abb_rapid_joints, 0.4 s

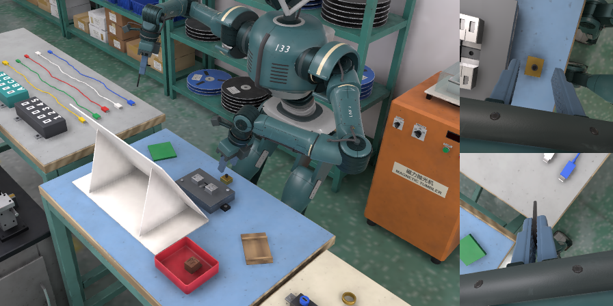R joints 92 102 -79 131 -92 91 -108, 318 -424 176, 24 -9 -97, -67 -73 -10, 5. L joints 67 47 -75 121 -98 78 -18, 379 98 68, 1 -33 -94, -100 -3 0, 42. Torso joints 342. Base. Camera 1211 961 956, -57 -59 -58, -73 69 2
T_ROB_R: MoveAbsJ [92.4,101.9,-78.6,131.3,-92.5,91.3,-107.7], vmax, fine, tool0;
T_ROB_R: g_MoveTo 4.6;
T_ROB_L: MoveAbsJ [67.4,47.2,-74.7,120.7,-98.0,77.7,-17.7], vmax, fine, tool0;
T_ROB_L: g_MoveTo 41.6;
Set_torso [342.4];
Set_base [0.0,0.0,0.0];

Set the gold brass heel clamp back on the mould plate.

T_ROB_R: g_MoveTo 0.0;
T_ROB_L: MoveAbsJ [66.0,47.3,-75.4,120.1,-99.3,76.5,-19.0], vmax, fine, tool0;
Set_base [-0.1,0.0,0.0];
